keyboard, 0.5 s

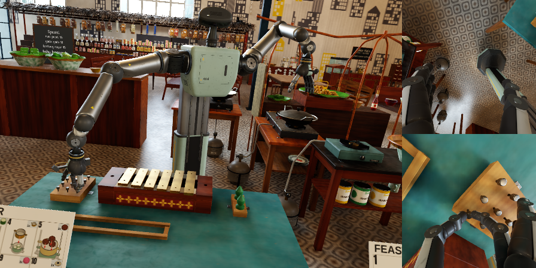R -492 656 1115, -7 100 6, -71 -9 70, 5, tips 0 -12 144, 23 91 138, 0 11 146, -23 91 138. L 590 212 1629, 0 100 0, -91 0 -42, 126, tips 0 76 145, 23 -74 147, 0 -74 147, -23 -74 147. Base. Camera 1517, 3 31 95, 100 -9 0

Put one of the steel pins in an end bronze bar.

R> d9 r38 w1 x5 index 0 -8 5 ring 0 -7 4
